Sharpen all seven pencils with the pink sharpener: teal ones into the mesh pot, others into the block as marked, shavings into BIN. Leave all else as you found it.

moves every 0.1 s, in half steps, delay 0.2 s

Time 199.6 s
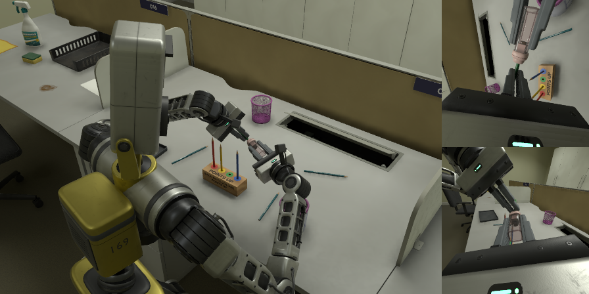C536 R515699526454500589581460543021e520732416 L509700538557577530432564464005e428693562

R500502500552500397500
R500500500554500396500
R500500500553500394500
R500500500553500394500
R500500500554500396500
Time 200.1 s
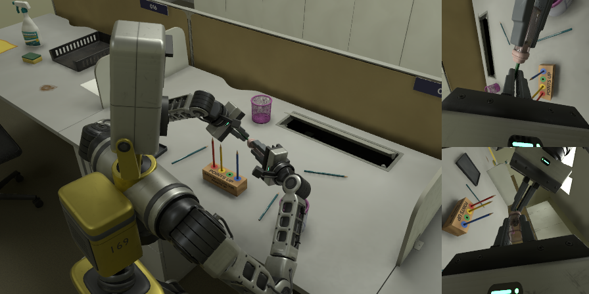C536 R515700526453500588504400502021e518732417 L509700538557577530432564464005e428693562

R500500500552500397500
R500500500552500397500
R500500500554500396500
R500502500554500396500
R500500500554500396500
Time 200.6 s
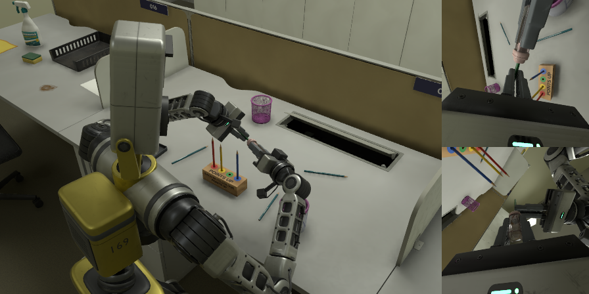C536 R515700526453500588422452459021e518733417 L509700538557577530432564464005e428693562

R503500500554500396500
R503500500552500397500
R500500500552500397500
R500500500554502396500
R498500504554502396500
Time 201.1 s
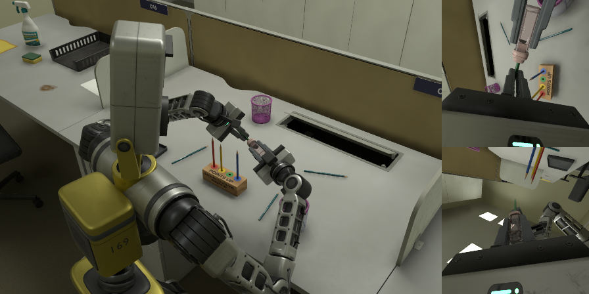C536 R515700526453500588428558462021e517733418 L509700539557577530432564464005e428693562

R497498507552500397500
R497500507548500405500
R497500507537500428500
R496500505506500488500
R498500504476500549500
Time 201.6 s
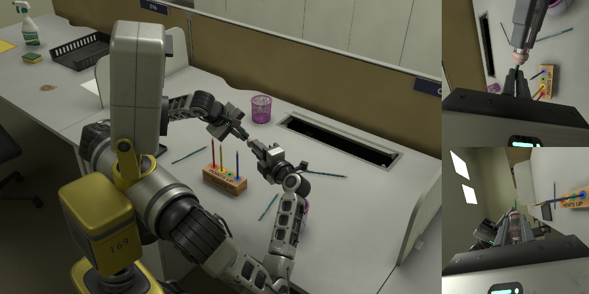C536 R515700527453500588512599506021e517733419 L509700539557576530432564464005e428693562

R498500504457500584500
R498500504448500600500
R497500502445500607500
R497502502445500607500
R497500502445500607500
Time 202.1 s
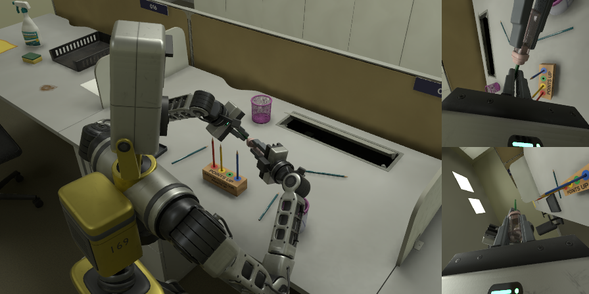C536 R515700527453500588471594485021e517733419 L509700539557577531432564464005e428693562

R497500502445500607500
R497500502445500607500
R497500502445500607500
R497500502445500607500
R497500502445500607500
